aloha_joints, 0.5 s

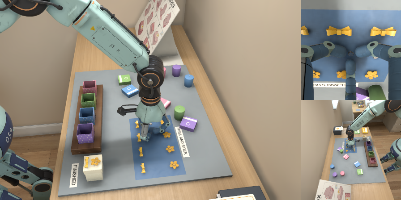R joints 11 46 83 2 44 -69, 558 -116 10, 0 0 -100, 54 84 0, 18, tips 0 -17 132, 15 9 133, -15 8 132. Torso joints 291. Base. Camera 438 -690 673, 15 74 -66, 98 -20 1
[0.196, 0.807, 1.451, 0.029, 0.762, -1.211, 0.13, 0.000, -0.017, 0.132, 0.015, 0.009, 0.133, -0.015, 0.008, 0.132, 0.291, 0.000, 0.000, 0.000]

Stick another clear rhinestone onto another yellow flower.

[0.196, 0.816, 1.448, 0.029, 0.756, -1.209, 0.06, 0.000, -0.012, 0.133, 0.011, 0.007, 0.133, -0.011, 0.006, 0.133, 0.291, 0.000, 0.000, 0.000]
